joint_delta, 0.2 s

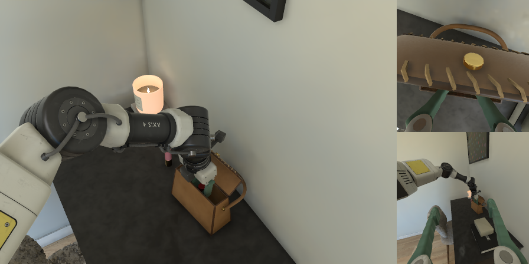R joints 59 28 -15 142 -61 -5 -101, 423 -5 445, 19 98 -7, 98 -19 4, 124. L joints -52 140 34 59 -41 22 -51, 687 589 86, 15 7 -99, 16 -99 -5, 20. Torso joints 439. Camera 347 69 959, 37 59 -72, 86 -52 2

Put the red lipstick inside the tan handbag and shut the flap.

R499500500500500501499500 L482507501482511507502480
